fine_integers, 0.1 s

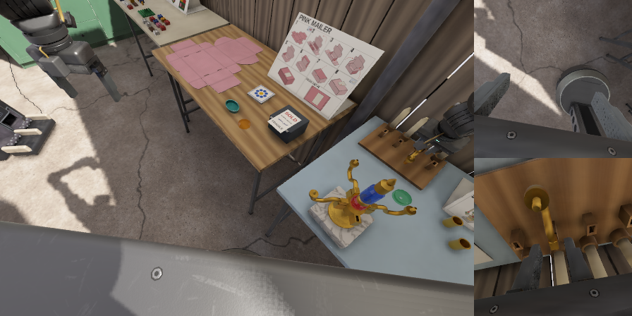R 596 -597 89, 26 -28 -92, 73 68 0, 31. L 474 422 315, 0 0 -100, 0 -100 0, 110. Base. Camera 119 9 635, 54 7 -84, 12 -99 0
59602,-59722,8860,11012,25394,-2251,3052,47390,42163,31467,-31415,5,-5,11000,0,0,0

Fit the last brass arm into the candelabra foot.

60789,-61093,6436,10981,25372,-2240,3052,47419,42144,31434,-31415,4,5,11000,4,0,0
